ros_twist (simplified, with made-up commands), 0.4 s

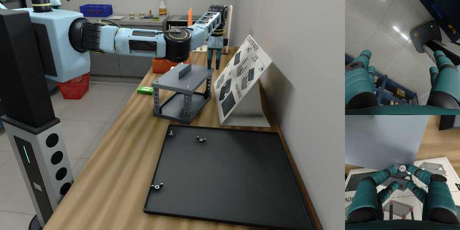R 485 -516 1031, 0 0 -100, 95 30 0, 18, tips 18 -17 131, 19 17 131, -19 16 131, -19 -16 131. L 311 269 1174, 0 0 -100, -48 -88 0, 112, tips 19 66 131, 19 -66 131, -19 -66 131, -19 66 131. Base. Camera -597 -903 1404, 76 42 -49, 49 -87 0

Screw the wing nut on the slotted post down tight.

right_twist: {linear: {x: -0.001, y: -0.001, z: 0.000}, angular: {x: 0.00, y: 0.00, z: -0.01}}
right_gripper: {position: 0.003}
right_thumb: {thumb_x: 0.003, thumb_y: 0.001, thumb_z: 0.001}
right_index: {index_x: 0.000, index_y: 0.000, index_z: 0.000}
right_middle: {middle_x: 0.000, middle_y: 0.000, middle_z: 0.000}
right_ring: {ring_x: 0.000, ring_y: 0.000, ring_z: 0.000}
left_twist: {linear: {x: 0.000, y: 0.000, z: 0.000}, angular: {x: 0.00, y: 0.00, z: 0.00}}
left_gripper: {position: 0.112}
left_thumb: {thumb_x: 0.000, thumb_y: 0.000, thumb_z: 0.000}
left_index: {index_x: 0.000, index_y: 0.000, index_z: 0.000}
left_middle: {middle_x: 0.000, middle_y: 0.000, middle_z: 0.000}
left_ring: {ring_x: 0.000, ring_y: 0.000, ring_z: 0.000}
cmd_vel: {linear: {x: 0.000, y: 0.000}, angular: {z: 0.000}}
